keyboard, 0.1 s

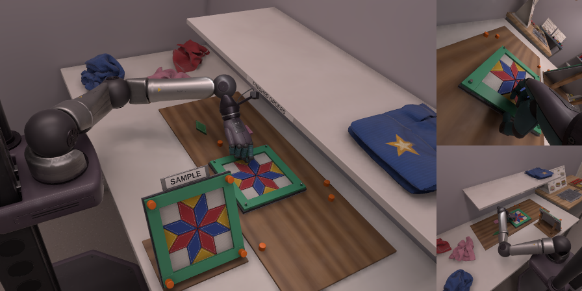R 128 831 946, 1 100 -2, 47 -2 -88, 19, tips 17 23 107, 17 70 108, 6 44 68, -10 40 60, -22 39 55. Base. Camera 851, 4 64 77, 100 -7 0

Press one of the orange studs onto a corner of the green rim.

> a3 r10 w3 q1 x8
